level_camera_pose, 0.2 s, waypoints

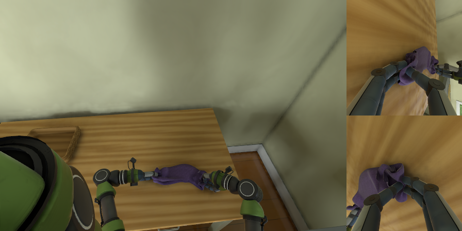R 169 803 296, -28 93 24, 71 37 -60, 0, tips 0 -11 146, 12 4 147, -12 3 147. L -96 798 336, 73 62 30, 67 -73 -13, 0, tips 0 10 145, 12 -3 147, -12 -3 146. Base. Head 21 47. Camera 1566, 0 73 68, 100 0 0
R542701324472593524571537440000t500500500i500500500m500500500 L476700334573562530567427487000t500500500i500500500m500500500 B500500500 E500500

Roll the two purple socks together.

Rt500529484i500480489m500479487 Lt500474485i500521488m500518489 E500501
